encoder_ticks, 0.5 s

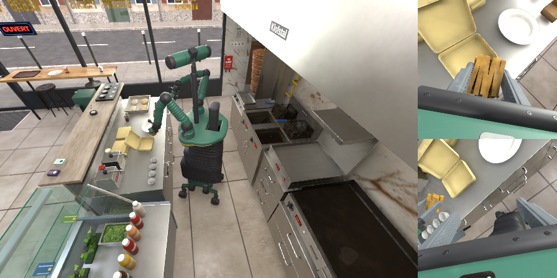R joints 106 49 127 140 -42 52 -127, 363 -160 387, 35 26 -90, -9 -95 -31, 110. L joints 18 20 13 142 121 24 22, 467 131 242, 53 -36 -77, -55 -84 1, 52. Torso joints 824. Base. Camera -381 1318 1435, 15 -70 -69, -98 -21 0
3250,2603,3493,3644,1572,2639,604,110,2256,2272,2192,3666,3420,2326,2303,52,824,0,0,2048

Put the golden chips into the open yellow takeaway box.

3255,2604,3505,3650,1574,2640,611,110,2260,2268,2190,3672,3416,2331,2303,48,824,79,-35,2200
